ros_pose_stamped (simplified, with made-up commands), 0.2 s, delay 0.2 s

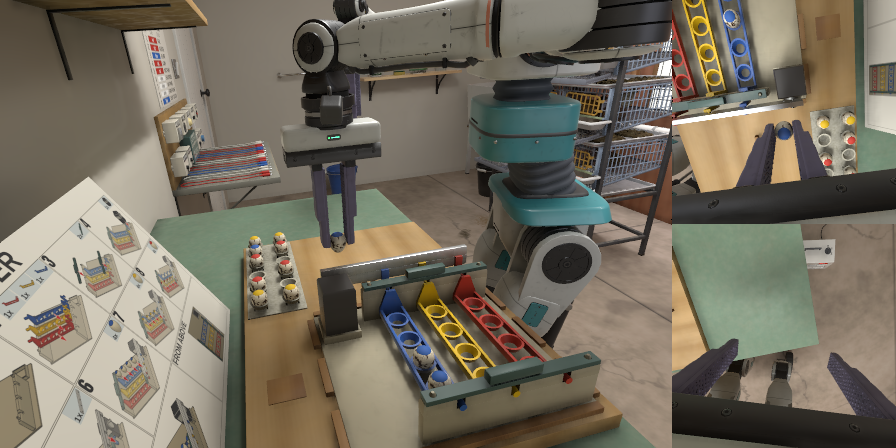R 430 -95 247, 0 0 -100, 0 -100 0, 128. L 411 458 148, 1 0 -100, 94 34 1, 25. Base. Camera 323 987 396, 15 -91 -39, -99 -13 -7
right_pose: {position: {x: 0.4302, y: -0.0950, z: 0.2467}, orientation: {x: -1.000, y: 0.000, z: 0.000, w: 0.001}}
right_gripper: {position: 0.1280}
left_pose: {position: {x: 0.4110, y: 0.4582, z: 0.1482}, orientation: {x: 0.573, y: 0.820, z: 0.001, w: 0.004}}
left_gripper: {position: 0.0248}
base: {forward: 0.0000, left: 0.0000, turn_left: 0.000}

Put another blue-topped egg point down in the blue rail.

right_pose: {position: {x: 0.4302, y: -0.0950, z: 0.2467}, orientation: {x: -1.000, y: 0.000, z: 0.000, w: 0.000}}
left_pose: {position: {x: 0.3435, y: 0.5259, z: 0.1583}, orientation: {x: 0.572, y: 0.821, z: -0.001, w: 0.000}}
left_gripper: {position: 0.0218}
